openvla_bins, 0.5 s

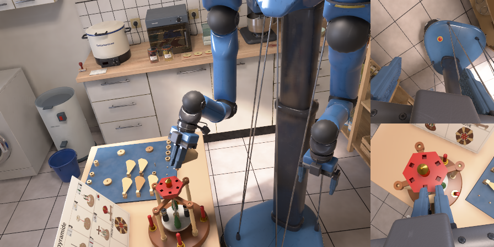R -33 138 1065, -28 94 20, -68 -34 65, 12. L 451 206 1058, 14 81 57, -75 -29 59, 94. Base. Camera 1008, -14 -81 -57

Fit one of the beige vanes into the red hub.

125 149 119 133 148 140 0 128 128 128 128 128 128 255 128 128 128
